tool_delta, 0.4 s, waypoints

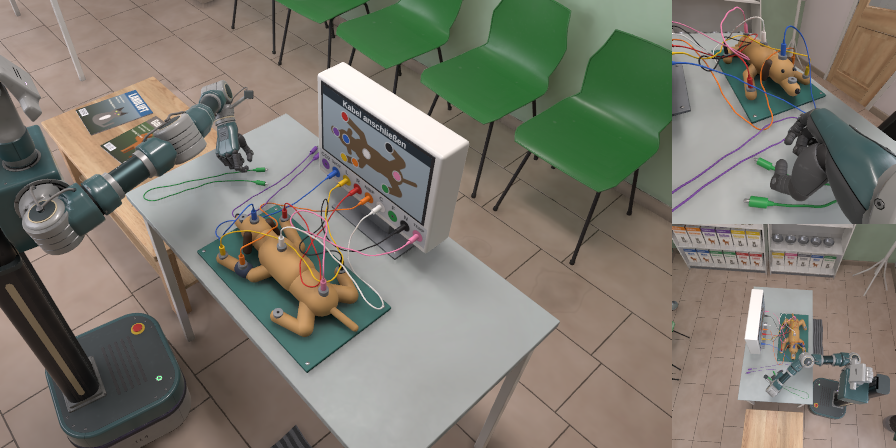R -247 1139 1267, 47 88 -11, -16 -4 -99, 13, tips 17 27 106, 17 66 108, 6 44 74, -10 40 66, -21 39 60. Base. Camera 1209, 0 74 67, 100 0 0

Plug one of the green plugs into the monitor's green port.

R478498526499499509500t500501500i500500500m500500500r500500500l500500500 B500500500
